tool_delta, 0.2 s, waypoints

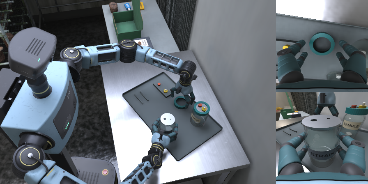R 127 1054 637, 36 17 92, 93 1 -37, 70, tips 19 -43 131, 19 43 131, -19 44 131, -19 -43 131. L 220 1072 811, 0 100 0, 67 0 -74, 83, tips 19 50 131, 19 -49 131, -19 -49 131, -19 49 131. Base. Camera 1118, -1 78 63, 100 1 0

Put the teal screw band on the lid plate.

R500500500500500500485t500545484i500435467m500434467r500564467 L500500520501501501501t500500500i500500500m500500500r500500500 B500500500
